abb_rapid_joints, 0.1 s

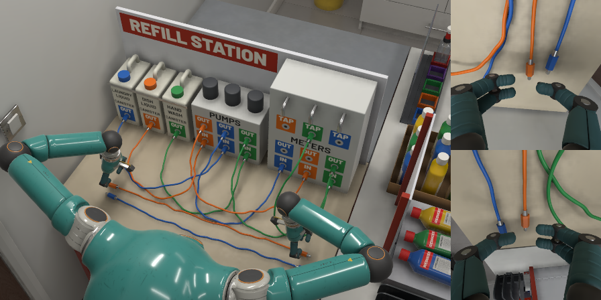R joints 81 74 -68 127 75 -93 73, 401 -269 53, 6 -22 -97, 100 1 6, 29, tips 0 -23 129, 12 22 131, -12 22 130. L joints 73 99 -70 120 79 -76 44, 399 437 56, 5 23 -97, -100 1 -5, 30, tips 0 24 129, 12 -23 130, -12 -23 131. Torso joints 437. Base. Camera -496 -469 1623, 57 29 -77, 41 -91 -3
T_ROB_R: MoveAbsJ [80.5,73.9,-68.0,127.2,75.0,-93.4,72.5], vmax, fine, tool0;
T_ROB_R: g_MoveTo 28.7;
T_ROB_R: Set_thumb [0.0,-23.5,129.3];
T_ROB_R: Set_index [11.5,22.4,130.5];
T_ROB_R: Set_middle [-11.5,22.3,130.2];
T_ROB_L: MoveAbsJ [72.9,99.0,-69.5,120.3,78.9,-75.7,44.5], vmax, fine, tool0;
T_ROB_L: g_MoveTo 29.5;
T_ROB_L: Set_thumb [0.0,23.7,129.5];
T_ROB_L: Set_index [11.5,-23.2,130.1];
T_ROB_L: Set_middle [-11.5,-22.7,130.7];
Set_torso [436.8];
Set_base [0.0,0.0,0.0];

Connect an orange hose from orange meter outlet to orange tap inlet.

T_ROB_R: MoveAbsJ [79.6,72.8,-68.6,126.3,73.5,-92.9,73.1], vmax, fine, tool0;
T_ROB_R: g_MoveTo 26.8;
T_ROB_R: Set_thumb [0.0,-22.5,129.3];
T_ROB_R: Set_index [11.5,21.4,130.5];
T_ROB_R: Set_middle [-11.5,21.3,130.2];
T_ROB_L: MoveAbsJ [70.9,97.5,-70.5,120.5,76.2,-73.9,46.4], vmax, fine, tool0;
T_ROB_L: g_MoveTo 27.4;
T_ROB_L: Set_thumb [0.0,22.7,128.5];
T_ROB_L: Set_index [11.5,-22.2,130.1];
T_ROB_L: Set_middle [-11.5,-20.7,129.7];
Set_base [0.1,0.0,0.0];
